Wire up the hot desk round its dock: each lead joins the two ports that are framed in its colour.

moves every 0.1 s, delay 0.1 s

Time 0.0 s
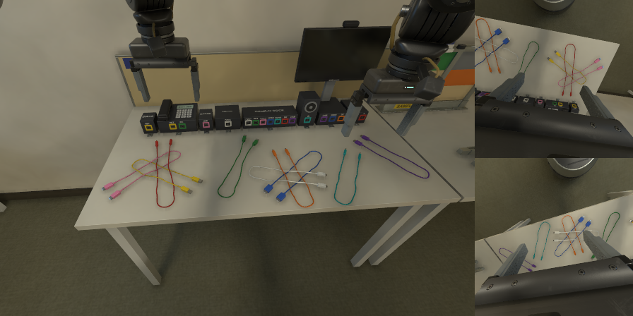C544 R575573343500600500400500497110e613495294 L462567369500600500400500497110e440498308 E499544

hold
R500498500 L500499500
R500495500e500495500 L500495500e500495500
R500490500e500490500 L500490500e500490500
R500485499e500485500 L500485499e499484500
R500481499e500481500 L500481499e500481500
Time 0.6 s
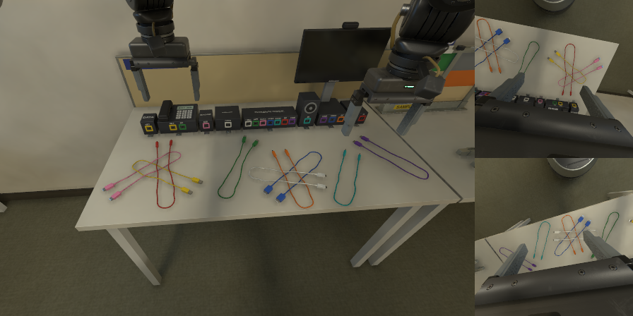C544 R575573343500600500400500497110e612494293 L462567369500600500400500497110e440497307 E499544

R500476499e500478499 L500476500e501478500
R500472500e499476499 L500472500e504476499
R500473500e499476499 L500473500e503477499
R499477500e499477500 L500477500e501478500
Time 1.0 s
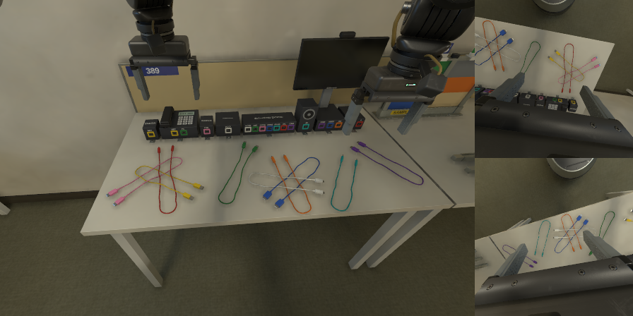C544 R575571343500600500400500497110e612493293 L463566369500600500400500497110e441496307 E499544

R499479500e500478500 L499479500e499478500
R500479500e500479500 L499479500e499478500
R500478500e500479500 L500478500e500478500
R500479500e500479500 L500479500e500479500
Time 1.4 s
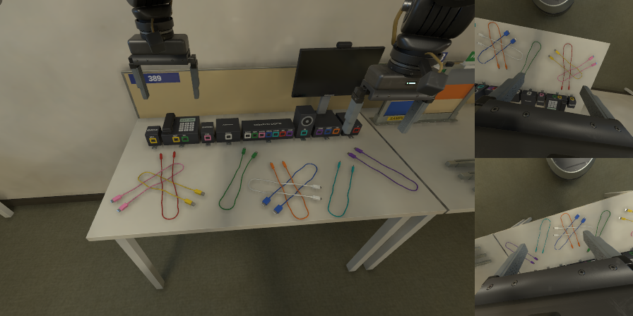C544 R575571343500600500400500497110e612493293 L462566369500600500400500497110e441496307 E499544

R500480500e500479500 L500480499e499479500
R500479500e500479500 L500479499e500479500
R500479500e500479500 L500479500e500479500
R500479500e500479500 L500478500e501479500
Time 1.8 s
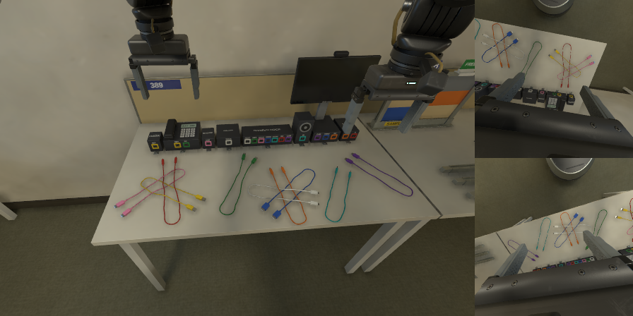C544 R575571343500600500400500497110e612493293 L463566369500600500400500497110e441496307 E499544

R500479499e500479500 L500479500e500479500
R500479499e500479500 L500479500e500479500
R500478500e500479500 L500478500e500479500
R500480500e500480501 L500480500e499480501
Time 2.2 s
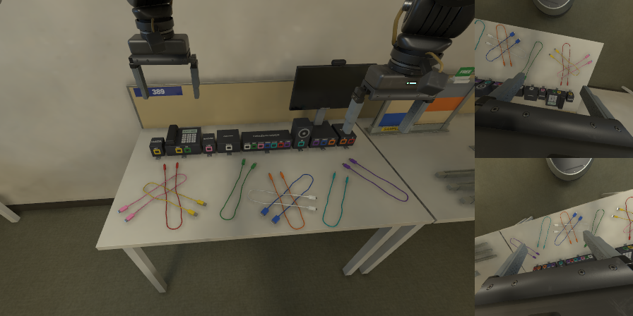C544 R575571343500600500400500497110e612493293 L462566369500600500400500497110e441496307 E499544

R500479500e500479500 L500479500e500479500
R500480500e500479500 L499480500e499479500
R500479500e500479500 L500479500e499478500
R500479499e500479501 L500479499e499479500
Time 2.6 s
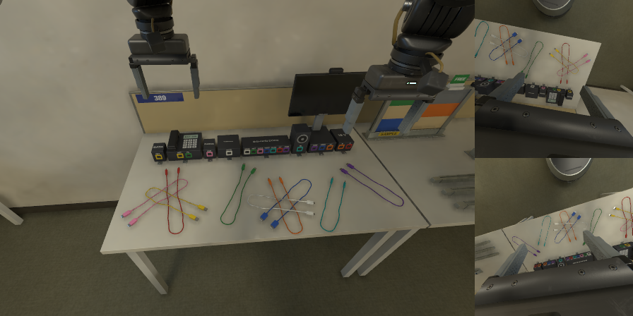C544 R575571343500600500400500497110e612493293 L462566369500600500400500497110e441496307 E499544

R500478499e500479500 L500478499e500479500
R499479500e500479500 L500479500e500480500
R499482500e501480501 L500482500e498480501
R500486500e502483502 L500486500e496482502
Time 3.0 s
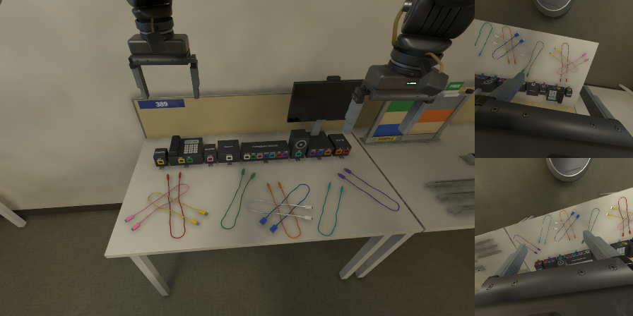C544 R575571343500600500400500497110e612493293 L463566369500600500400500497110e441496307 E499544

R500492500e501490501 L500492500e497489501
L500497500
hold
hold
